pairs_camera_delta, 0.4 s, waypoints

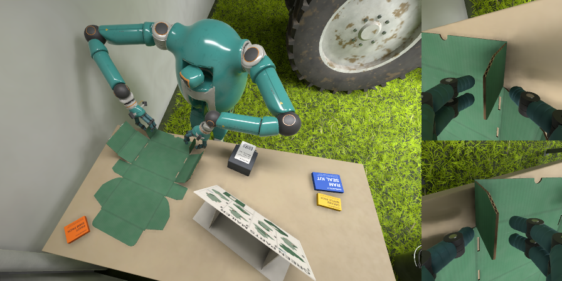R -344 -66 1048, 37 73 58, 86 -2 -51, 40, tips 0 -29 145, 12 28 147, -12 28 147. L -95 17 989, -45 47 76, 82 56 14, 40, tips 0 29 146, 12 -28 147, -12 -28 147. Base. Camera 898, 0 -56 -83

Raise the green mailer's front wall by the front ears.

R: position x=-2 y=-4 z=-6 rotation rx=-4.5 ry=-8.7 rz=+10.9 grip=-14 thumb thumb_x=+0 thumb_y=+8 thumb_z=+0 index index_x=+0 index_y=-7 index_z=+0 middle middle_x=+0 middle_y=-7 middle_z=+0 | L: position x=-4 y=-1 z=-8 rotation rx=-12.8 ry=+4.6 rz=-5.0 grip=-14 thumb thumb_x=+0 thumb_y=-8 thumb_z=+0 index index_x=+0 index_y=+8 index_z=+0 middle middle_x=+0 middle_y=+7 middle_z=+0 | base forward=+0 left=+0 turn_left=+0.0
